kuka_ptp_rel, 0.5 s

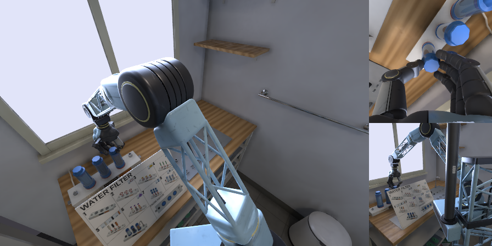R joints -44 34 2 88 1 53 -30, 576 547 1016, 2 8 -100, 25 96 9, 34, tips 0 -28 175, 30 21 177, 0 30 178, -30 20 177. Torso joints 475. Base. Camera 25 195 1636, 76 -8 -64, -10 -99 0

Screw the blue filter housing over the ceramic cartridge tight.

PTP_REL {A1 -10.18, A2 0.62, A3 -12.51, A4 -0.22, A5 4.20, A6 0.51, A7 44.51}
GRIP(19.1)
